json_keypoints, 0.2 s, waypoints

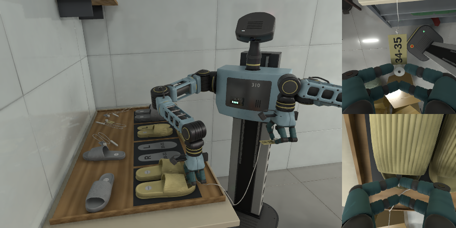R 496 -81 29, -1 1 -100, -72 -70 0, 0, tips 19 -8 109, 19 9 109, -19 6 109, -19 -6 109. L 317 177 180, 2 0 -100, -81 -58 -2, 17, tips 19 16 109, 19 -16 109, -19 -6 107, -19 6 108. Base. Camera 1148 232 599, -79 -49 -37, -52 85 -3
{"right": {"points": [497.3, -82.5, 148.5, 503.6, -74.1, 28.5, 489.0, -88.2, 28.5], "thumb": [18.6, -8.0, 109.2], "index": [18.6, 8.5, 109.2], "middle": [-18.6, 6.4, 108.5], "ring": [-18.6, -6.1, 108.6]}, "left": {"points": [314.5, 176.7, 300.2, 301.7, 166.3, 179.9, 331.5, 187.7, 180.5], "thumb": [18.6, 16.4, 108.9], "index": [18.6, -16.4, 108.9], "middle": [-18.6, -6.0, 107.4], "ring": [-18.6, 6.2, 107.7]}, "base": [0.0, 0.0, 0.000]}

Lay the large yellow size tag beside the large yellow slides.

{"right": {"points": [496.1, -81.1, 147.3, 504.4, -74.4, 27.3, 490.1, -88.4, 27.2], "thumb": [18.6, -6.3, 108.1], "index": [18.6, 4.4, 106.3], "middle": [-18.6, 4.2, 106.9], "ring": [-18.6, -3.9, 106.9]}, "left": {"points": [314.6, 176.9, 300.1, 307.8, 170.8, 180.0, 325.5, 183.6, 180.3], "thumb": [18.6, 13.1, 107.0], "index": [18.6, -9.5, 104.9], "middle": [-18.6, -2.8, 104.9], "ring": [-18.6, 3.0, 105.5]}, "base": [0.0, 0.1, 0.000]}
